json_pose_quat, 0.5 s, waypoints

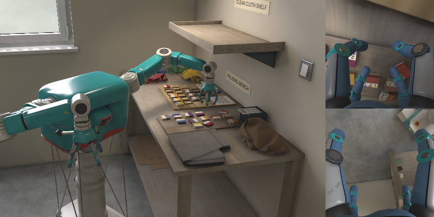R 419 -317 956, 0 1 -100, 0 100 1, 126, tips 0 -73 123, 72 0 123, 0 72 123, -72 0 123. L 335 666 874, 1 0 -100, -40 91 0, 54, tips 0 34 123, 34 0 123, 0 -34 124, -34 0 124. Base. Camera 1366 -1002 1623, -59 71 -38, 77 64 1
{"right": {"position": [0.419, -0.317, 0.956], "rotation": [0.002, 0.000, 1.000, 0.005], "gripper": 0.126, "thumb": [0.000, -0.073, 0.123], "index": [0.072, 0.000, 0.123], "middle": [0.000, 0.072, 0.123], "ring": [-0.072, 0.000, 0.123]}, "left": {"position": [0.335, 0.666, 0.874], "rotation": [0.004, -0.207, 0.978, -0.001], "gripper": 0.054, "thumb": [0.000, 0.034, 0.123], "index": [0.034, 0.000, 0.123], "middle": [0.000, -0.034, 0.124], "ring": [-0.034, 0.000, 0.124]}, "base": [0.000, 0.000, 0.000]}

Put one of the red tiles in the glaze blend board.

{"left": {"position": [0.436, 0.599, 0.862], "rotation": [0.002, -0.484, 0.875, -0.001], "gripper": 0.055, "ring": [-0.033, 0.000, 0.124]}}
